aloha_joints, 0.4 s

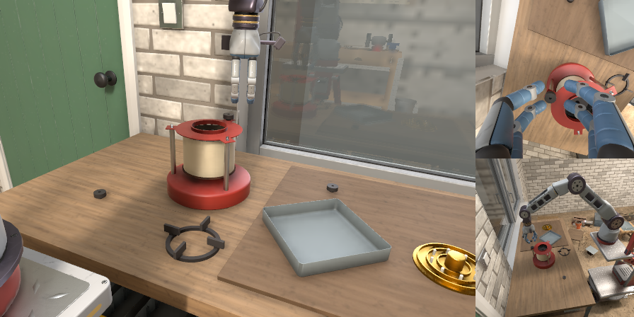R joints 4 43 80 0 57 155, 872 -45 228, 0 0 -100, -93 -36 0, 30, tips 18 -23 147, 18 23 147, -18 23 147, -18 -22 147. Torso joints 522. Camera 119 -330 402, 86 33 -39, 38 -93 4
[0.068, 0.745, 1.391, -0.001, 1.002, 2.709, 0.24, 0.018, -0.023, 0.147, 0.018, 0.023, 0.147, -0.018, 0.023, 0.147, -0.018, -0.022, 0.147, 0.522]

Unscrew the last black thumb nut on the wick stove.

[0.017, 0.748, 1.405, 0.002, 0.990, 2.917, 0.24, 0.018, -0.023, 0.147, 0.018, 0.023, 0.147, -0.018, 0.022, 0.147, -0.018, -0.023, 0.147, 0.522]
